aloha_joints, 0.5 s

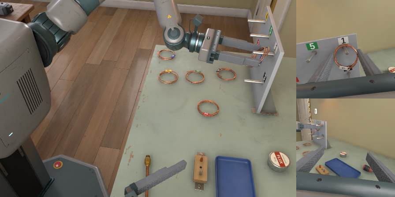R joints 33 17 -4 124 -115 69 -9, 643 -86 181, 59 80 -7, 80 -59 -6, 128. L joints -39 122 18 129 -14 -60 -51, 698 406 202, 100 4 -5, 4 -100 0, 70. Torso joints 529. Camera 638 -363 685, -26 68 -69, 94 35 0
[-0.678, 2.132, 0.306, 2.244, -0.245, -1.047, -0.891, 0.55, 0.571, 0.294, -0.068, 2.169, -2.011, 1.208, -0.165, 1.00, 0.529]

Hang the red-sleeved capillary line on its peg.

[-0.722, 2.133, 0.324, 2.231, -0.282, -1.071, -0.874, 0.67, 0.570, 0.295, -0.068, 2.169, -2.009, 1.207, -0.166, 1.00, 0.529]
